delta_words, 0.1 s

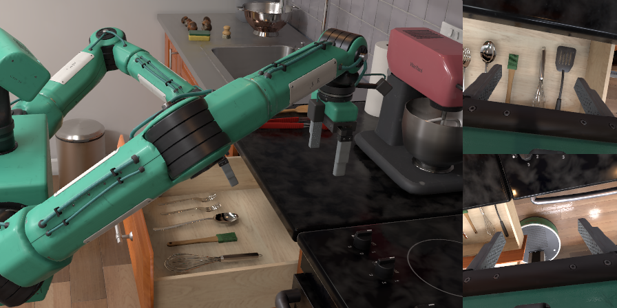R 213 511 1037, 0 100 0, 26 0 -96, 110. L 33 746 1390, 43 89 11, 25 0 -97, 110. Camera 1649, 2 45 89, 100 -6 0

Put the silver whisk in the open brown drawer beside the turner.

done
